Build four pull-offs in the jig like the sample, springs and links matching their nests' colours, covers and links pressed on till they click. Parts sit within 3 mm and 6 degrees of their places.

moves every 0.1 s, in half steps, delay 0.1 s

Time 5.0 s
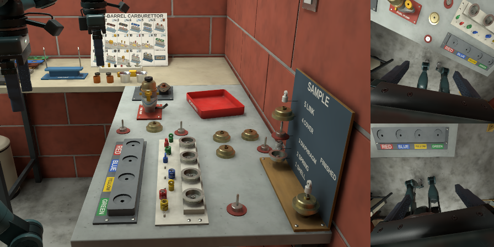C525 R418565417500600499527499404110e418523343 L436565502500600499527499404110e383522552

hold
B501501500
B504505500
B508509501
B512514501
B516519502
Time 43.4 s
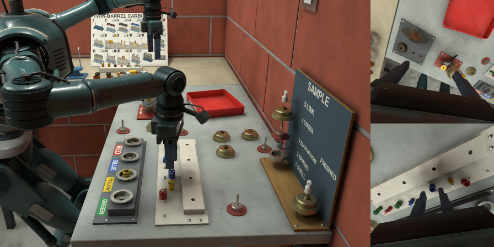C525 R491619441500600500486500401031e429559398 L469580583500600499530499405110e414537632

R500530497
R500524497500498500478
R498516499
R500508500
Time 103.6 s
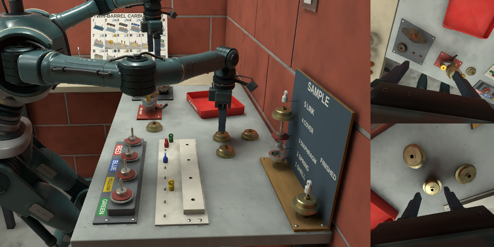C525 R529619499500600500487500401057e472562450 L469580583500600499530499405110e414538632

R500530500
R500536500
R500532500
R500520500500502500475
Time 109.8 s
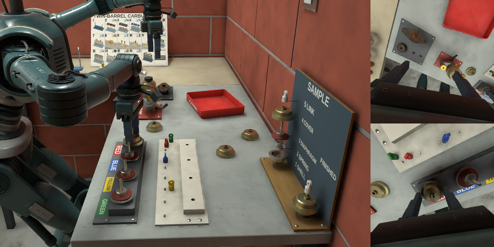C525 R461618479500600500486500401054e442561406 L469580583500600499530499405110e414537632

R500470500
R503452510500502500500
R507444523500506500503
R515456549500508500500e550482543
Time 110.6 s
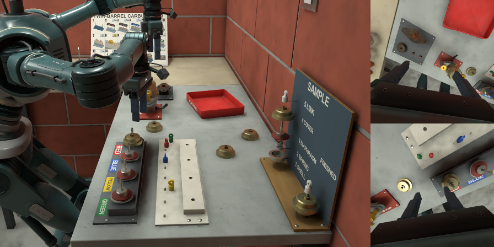C525 R468608497500600500477500403057e459557423 L469580584500600499530499405110e414538632

R528540589502510501500
R524542578502510501500
R520538566501508498500
R513528545501506498500
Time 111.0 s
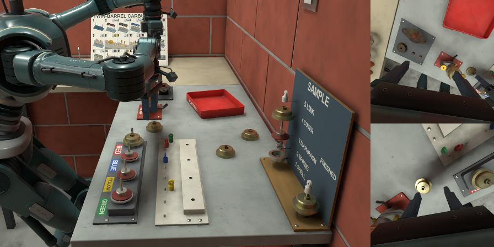C525 R473616514500600500471500404057e468560439 L469580584500600500530499405110e414538632

R509516527
R504508511
hold
hold
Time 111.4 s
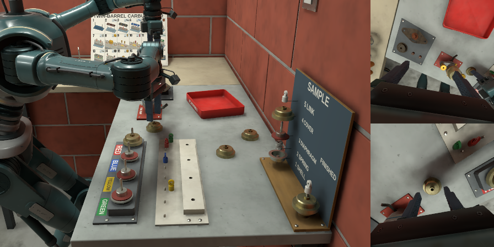C525 R474618517500600500469500405057e469562442 L469580583500600499530499405110e414538632

R500500500
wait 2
R500508500
R500518500
R500532500
R500536500
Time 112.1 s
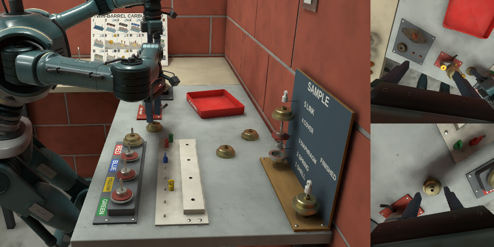C525 R474621517500600500470500405057e469563442 L469580583500600499530499405110e414538632

R500530500
R502520501500500500475
R500512500
hold
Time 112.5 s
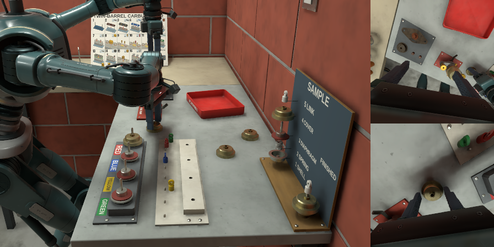C525 R474626517500600500470500405048e469566443 L469580583500600499530499405110e414538632

hold
hold
R501484498
R500462497500498500500
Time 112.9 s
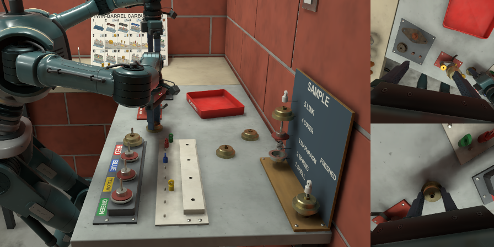C525 R474627517500600500470500405041e469565443 L469580584500600499530499405110e414538632

R500436487500496500500e498462486
R498420473500494500500
R498432443500494500500
R497454415500492500500
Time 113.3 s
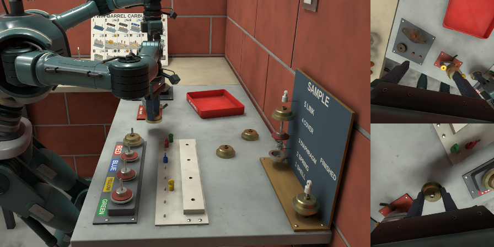C525 R474613513500600500473500404041e467558436 L469580584500600499530499405110e414538632

R495476394500492500500
R495486388500492500500
R494490385498492499500
R494492385498492499500
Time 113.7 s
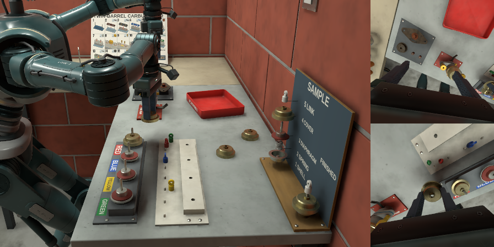C525 R473608492500600501478501402041e453558416 L469580583500600499530499405110e414538632

R494492385497492500500e409498418
R495492388499494502500
R494492395500494500500
R495494408498494499500
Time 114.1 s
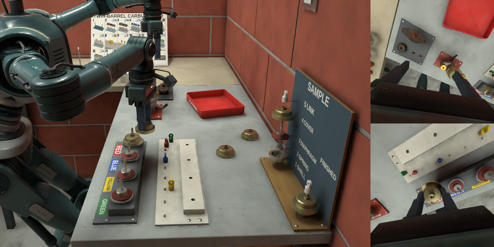C525 R471606468500600501483501401041e433558400 L469580584500600499530499405110e414538632

R498494433497494500500
R499496459
R499498482
hold
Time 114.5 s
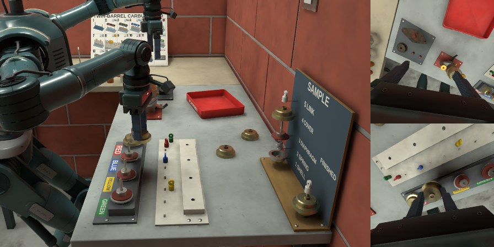C525 R470605456500600500486500401041e425559397 L469580584500600499530499405110e414538632

hold
hold
R500500500
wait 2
R484500501
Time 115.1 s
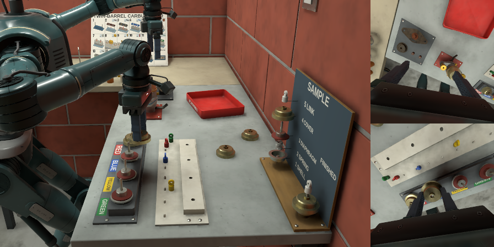C525 R470605455500600500486500401041e425559396 L469580583500600499530499405110e414538632

R469502501
R463510502
R469520504
R479526504
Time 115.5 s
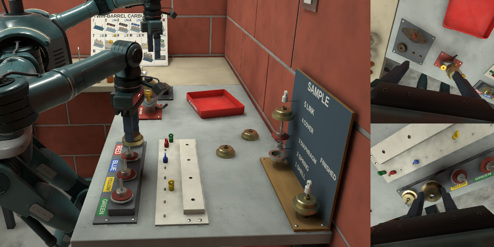C525 R464607456500600500486500401041e421559395 L469580583500600499530499405110e414538632

R489526502
R496528499
R498532499
R500532500
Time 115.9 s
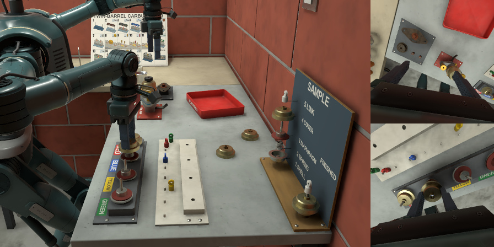C525 R462613456500600500486500401041e419560395 L469580583500600499530499405110e414538632

R500530500
R502524501
R502518501
hold
